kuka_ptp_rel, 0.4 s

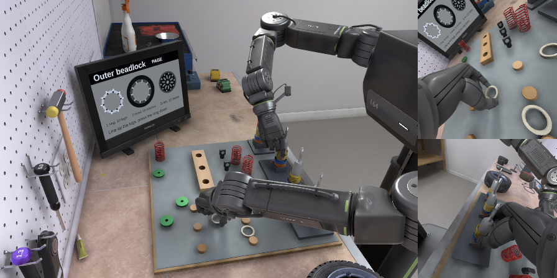R joints 93 47 -108 115 120 -45 -24, 377 -57 94, -34 6 -94, 16 99 0, 15, tips 13 20 104, 12 56 105, 6 38 53, -9 36 47, -18 35 43. L joints 81 32 -99 70 117 -45 -45, 592 91 24, -6 -4 -100, -35 94 -2, 17, tips 13 -16 104, 13 -55 105, 6 -37 61, -8 -34 54, -18 -33 48. Torso joints 770. Base. Camera 717 581 601, -16 -81 -57, -98 18 3

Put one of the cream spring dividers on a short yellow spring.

R: PTP_REL {A1 0.46, A2 -0.07, A3 -0.62, A4 0.07, A5 0.34, A6 0.36, A7 -0.24}
R: GRIP(0.4)
L: PTP_REL {A1 0.13, A2 -0.01, A3 -0.09, A4 0.02, A5 0.09, A6 -0.02, A7 0.03}
L: GRIP(1.9)
L: SET_thumb({thumb_x 0.0, thumb_y -1.6, thumb_z -0.5})
L: SET_index({index_x 0.0, index_y 1.2, index_z -0.4})
L: SET_middle({middle_x 0.1, middle_y -0.1, middle_z -3.1})
L: SET_ring({ring_x 0.1, ring_y 0.0, ring_z -1.8})
L: SET_little({little_x -0.5, little_y 0.1, little_z -1.9})
